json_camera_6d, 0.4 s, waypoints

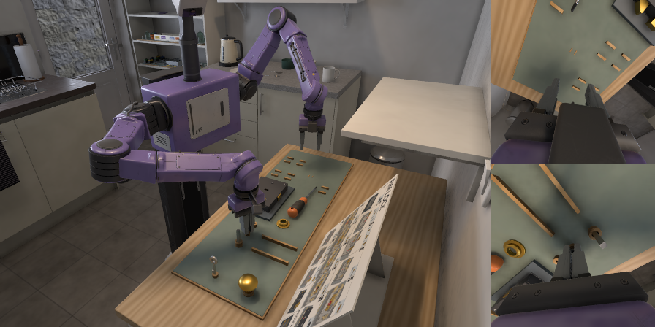R 5 192 947, 3 86 50, -87 27 -41, 7. L 248 -67 1225, 3 86 50, -99 -5 14, 52. Base. Camera 679, -3 -87 -50
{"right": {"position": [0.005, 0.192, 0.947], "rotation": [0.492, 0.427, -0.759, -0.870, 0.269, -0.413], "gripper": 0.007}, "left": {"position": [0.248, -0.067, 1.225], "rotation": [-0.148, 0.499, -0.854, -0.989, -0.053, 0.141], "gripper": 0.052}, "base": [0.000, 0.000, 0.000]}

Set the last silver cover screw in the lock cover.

{"right": {"position": [0.004, 0.162, 0.944], "rotation": [0.622, 0.380, -0.684, -0.782, 0.332, -0.527], "gripper": 0.000}, "left": {"position": [0.249, -0.067, 1.225], "rotation": [-0.148, 0.499, -0.854, -0.989, -0.053, 0.141], "gripper": 0.052}, "base": [0.000, 0.000, 0.000]}
